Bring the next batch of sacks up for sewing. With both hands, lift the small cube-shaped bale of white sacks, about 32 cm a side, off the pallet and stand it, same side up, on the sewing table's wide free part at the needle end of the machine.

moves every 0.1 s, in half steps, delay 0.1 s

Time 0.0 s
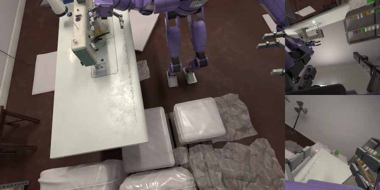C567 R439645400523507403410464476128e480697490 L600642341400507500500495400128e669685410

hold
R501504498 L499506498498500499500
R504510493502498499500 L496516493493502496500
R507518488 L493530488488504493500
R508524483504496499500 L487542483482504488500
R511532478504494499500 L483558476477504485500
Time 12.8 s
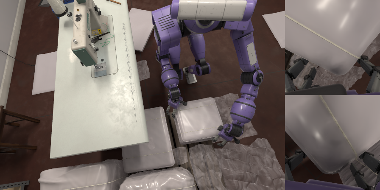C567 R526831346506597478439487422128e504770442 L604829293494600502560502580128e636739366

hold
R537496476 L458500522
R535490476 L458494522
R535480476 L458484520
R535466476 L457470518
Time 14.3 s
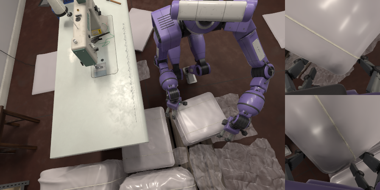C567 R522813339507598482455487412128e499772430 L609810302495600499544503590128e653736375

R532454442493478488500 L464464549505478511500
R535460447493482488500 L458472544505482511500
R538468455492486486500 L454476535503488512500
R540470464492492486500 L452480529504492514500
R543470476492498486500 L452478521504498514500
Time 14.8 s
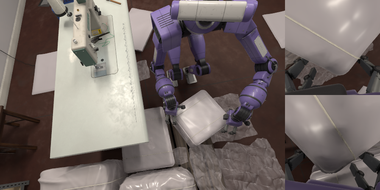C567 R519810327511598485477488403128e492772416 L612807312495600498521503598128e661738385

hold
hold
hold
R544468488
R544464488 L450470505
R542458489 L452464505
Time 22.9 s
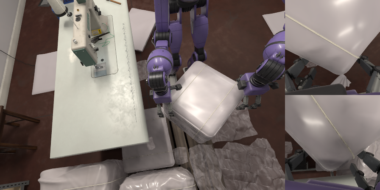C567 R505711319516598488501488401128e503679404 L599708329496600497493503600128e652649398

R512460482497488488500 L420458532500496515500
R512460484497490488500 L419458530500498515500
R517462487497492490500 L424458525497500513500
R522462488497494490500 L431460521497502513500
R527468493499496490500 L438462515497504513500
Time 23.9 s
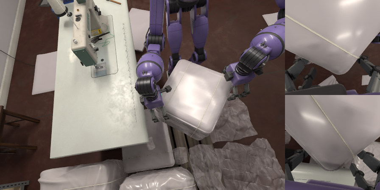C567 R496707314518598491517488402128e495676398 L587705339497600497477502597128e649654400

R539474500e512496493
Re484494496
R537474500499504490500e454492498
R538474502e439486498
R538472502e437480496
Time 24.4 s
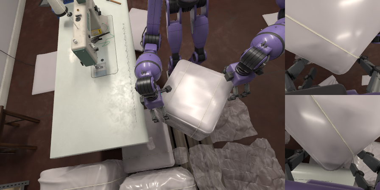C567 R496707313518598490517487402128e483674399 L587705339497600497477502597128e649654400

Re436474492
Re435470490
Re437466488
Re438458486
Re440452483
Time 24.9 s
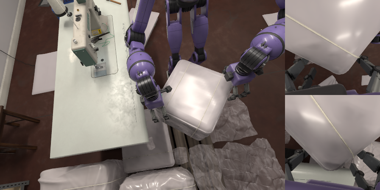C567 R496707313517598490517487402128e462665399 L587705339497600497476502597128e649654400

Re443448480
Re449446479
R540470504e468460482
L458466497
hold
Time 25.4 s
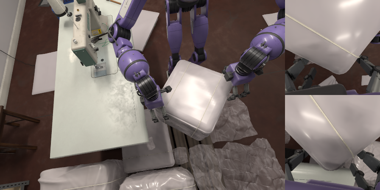C567 R496707313517598490517487402128e449653396 L587705339497600497477502597128e649653400

hold
hold
Le499486482
Le513464470
Le521446463
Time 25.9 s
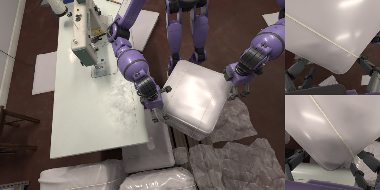C567 R496707313518598490517487402128e449654396 L587705339497600497477502597128e651650398

Le521438461
R540470502 Le519438462
Le510452468
hold
hold
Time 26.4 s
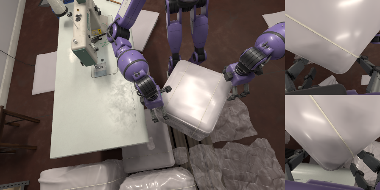C567 R496707313518598490517487402128e449654396 L587705339497600498477502597128e656639392

hold
hold
R540466504 L456462497
R542458503 L455456495
R544450503 L453446496
R544442503 L453438494
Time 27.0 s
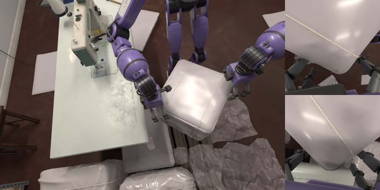C567 R496705313518598490517487402128e449653396 L587703339497600498477502597128e656638392

R544434503 L453430494
R544428503 L453422496
R542420503 L453414496
R543414505 L454410498
R542408503 L455404495
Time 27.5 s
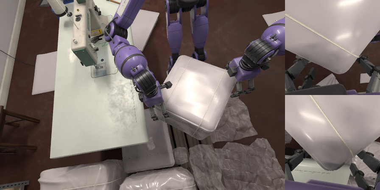C567 R496692313517598490517487402128e447649393 L587690339497600498476501597128e658633389

R542404503 L456402497
R541404506 L456400497
R541404506 L458400499
R539406506 L458400499
R538404504 L458400499
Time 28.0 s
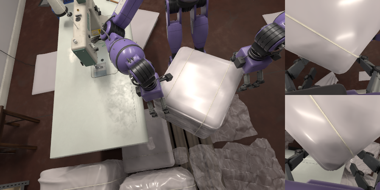C567 R496674313518598490517487402128e445643388 L587672339497600498476501597128e659625386

R538406504 L458402499
R536408505 L460406498
R537414507 L461412500
R537422507 L461418502
R535430507 L461426502
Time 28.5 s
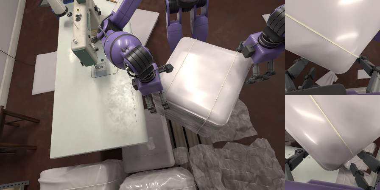C567 R496657313518598491517487402128e445636382 L587655339497600498476501597128e659617382

R533436506 L463432500
R535444505 L463442500
R535452505 L463450502
R533460508 L463458502
L463464502
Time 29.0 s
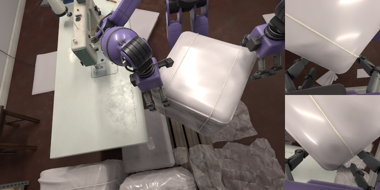C567 R496650313518598490517487402128e445633380 L587648339496600498476501597128e659613381

hold
hold
R528472505e506492490 L459470501e489488489
R522472504e498484492 L452470500e488480485
R516472506e493480496 L444468500495514514500e485478481
R510472506501504489500e489478497 L440470502e482478478
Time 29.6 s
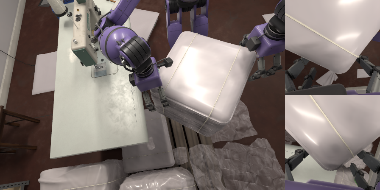C567 R495650312518598490517487402128e444631381 L586648338496600497476502597128e658611380

R503470505502504491500e484470500 L434470499495514514500e477472477
R497468505e478462504 L427472499e474468474
R493468504e475458507 L421470498495514514500e466478472
R486470504502504491500e475456509 L417470500496514516500
R486468504e476452511 L415470498
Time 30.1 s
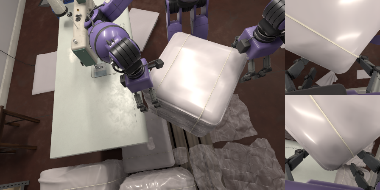C567 R485650312517598491517488402128e435620385 L576649338495600499476500597128e652607374

R486468504502504491500e478454510 L417470498496514516500
R486468502502504491500e486470508 L415470498
R486470504e493482504 L415470500496512516500
R486468504500504492500 L415468500
R486468504502504493500 L417468500496512516500
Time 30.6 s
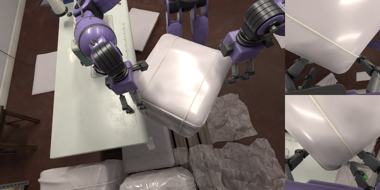C567 R473649311516598493518490402128e430613389 L564650336493600500476499597128e644608369

R486470504 L417468500
R486470502 L417468498496512516500
R486470502500504492500 L417468500
R486470504 L417468500496512516500
R486470504 L417466500
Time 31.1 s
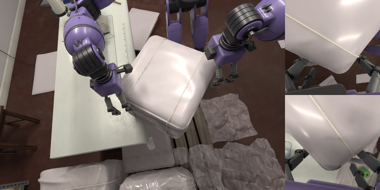C567 R459649309514599493518491402128e427609393 L549651335492600501476497597128e630608364

R488470501 L418466501
R494470502 L422466502
R499472502 L428464503
R505470503 L435464503
R511470503 L441464503
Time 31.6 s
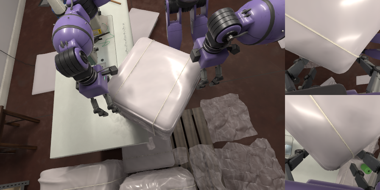C567 R447648309514599493517491402128e426607395 L538651334492600501477497597128e620608361

R518470504 L447464504
R524470504 L453464504
R530470504 L458464505
hold
L464464505
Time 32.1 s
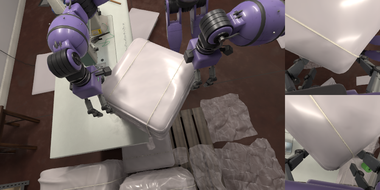C567 R443648308514599493517491402128e425607395 L534651334492600501477497597128e617608361

hold
R535472505
R530472504 L460464505
R526470503502502491500 L456464506
R519470503 L450464505
R516472504 L445464504
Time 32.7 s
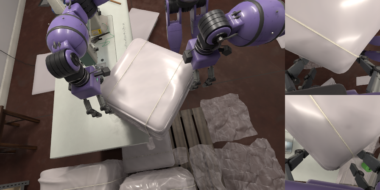C567 R441648308513599494517491402128e425606395 L532651333491600501477497597128e615607360

R509472504 L441464503
R505470503 L436464503
R499470502 L431464504
R494470502 L426464503
R492470502 L422464504
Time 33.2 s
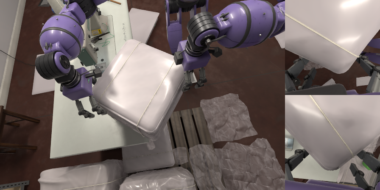C567 R432648307514599494517491402128e425605395 L523651332492600501477497597128e607607359

R492470500 L424464504
R494470502 L424464504
R494470502 L426464503
R494470500 L424464504
R494472500 L424464504
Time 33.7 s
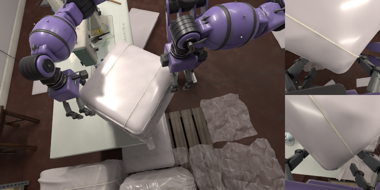C567 R421648307514599494517492402128e426604393 L511651331492600501477497597128e595605359

R494474500 L425466506
R494476502 L425470506
R494478502500502492500 L425470506e452478505
R494478500 L425470506
R496478499 L425470506
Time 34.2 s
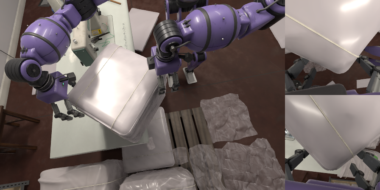C567 R409650306514599494516491402128e428602389 L500652330492600501478497597128e584603360

R496478499 L425470506
R499478498 L429470507
R504494507500500500500 L504496507500500500500
R515492508
R512484507500502500500
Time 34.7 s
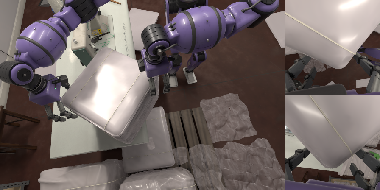C567 R403651306512599493516491402128e429602387 L495653331493600501477498597128e578602361

L502494499
R497504497
hold
R496490501498500501500 L504498501497500505500
R496482501497500503500 L511502503494500510500
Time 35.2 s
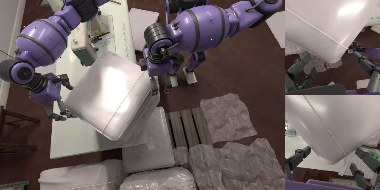C567 R403650306513599493516491402128e429602387 L496653331491600500478498597128e580603361

R491482498493500504500 L513514503495500514500
R486484495491500506500 L510522499494498518500
R487474497490500509500 L503526497493498520500
R493454498488500509500 L498526494492500523500
R500438500488500509500 L494524491492500525500
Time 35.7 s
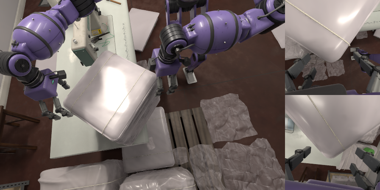C567 R401643305506599485517484403128e426599392 L497660330473596494477500597128e593613361

R502426499486500510500 L489520489492500525500
R501424502484500510500 L486514485492498525500
R501426504484500510500 L484506486493498527500
R507428511485500512500 L482500488493500527500
R513430517483500513500 L479500491495500526500
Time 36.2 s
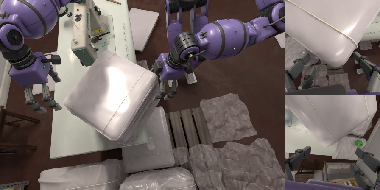C567 R402623307495595471519472406128e421590404 L493663327451586487477501597128e602624364

R521436523484498510500 L474498495495496526500
R524442529488498509500 L467498499495496526500
R523454531491500506500 L454498500495494526500
R518468528493502504500 L444498500494490524500
R511482518497500503500 L441498505496488522500e479528516
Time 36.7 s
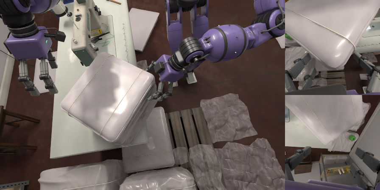C567 R409608314486590459523463410128e417592414 L484664327432571481473500596128e603635369

R502494508 L440498510495488520500
L441496512494488518500
R496504499 L437496513494488516500
L433494514494488510500
L432494516497488505500
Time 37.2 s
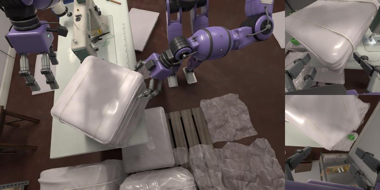C567 R409607315486590459523463410128e417592415 L471664330426560470462499592128e595643374

L430496519499488502500
L430496519500486500500
L429496519500486500500
L429496521500486500500
L430496523500486500500
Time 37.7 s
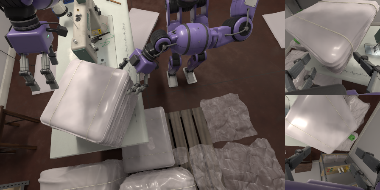C567 R409608315486590459523463410128e417592415 L455664334431559459448498585128e577645380

L433496522498486501500
L439498520498488499500
L447498518499492498500
L455498516499494498500e456480508
L462498514499496498500e467476501
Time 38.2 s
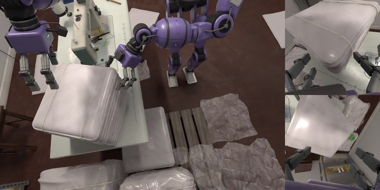C567 R409608315486590459523463410128e417592415 L443664338436559450438498578128e564645386

L475498509e479480497
L486498504498502499500e493488498
hold
hold
hold
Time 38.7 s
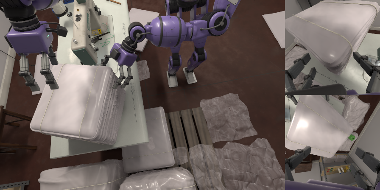C567 R409608315486590459523463410128e417592415 L439663339438559448435499576128e560642386

hold
L503498512499504498500
L512498522501506496500
L528496528
L544492525
L557486520
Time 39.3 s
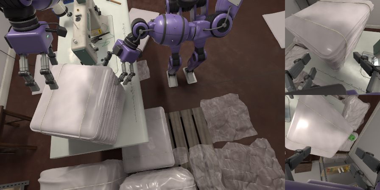C567 R409608315486590459523463410128e417592415 L445662345437560450437499578128e566645385

L563480512500500500500
L566476505e555510483
L562472500e553502480
L555470496
L548474493
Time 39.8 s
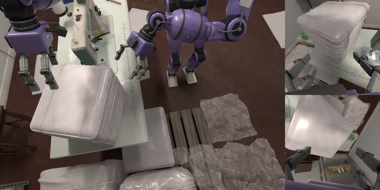C567 R409608315486590459523463410128e417592415 L461656347437559450437499578128e578648382

L535480493
L523486494
L511492495
hold
L500500500
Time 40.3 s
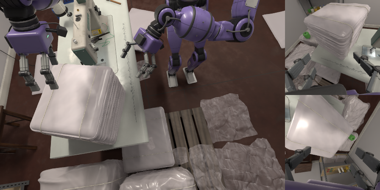C567 R409608315486590459523463410128e417592415 L468652345437560450437499578128e584648380

hold
hold
hold
hold
hold
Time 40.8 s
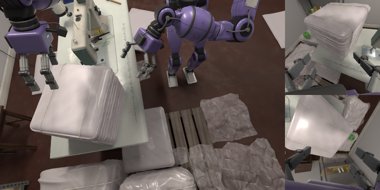C567 R409608315486590459523463410128e417592415 L468652345437560450437499578128e584648380

hold
hold
hold
hold
hold
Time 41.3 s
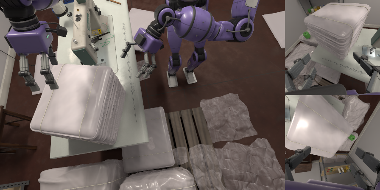C567 R409608315486590459523463410128e417592415 L468652345437560450437499578128e584648380

done
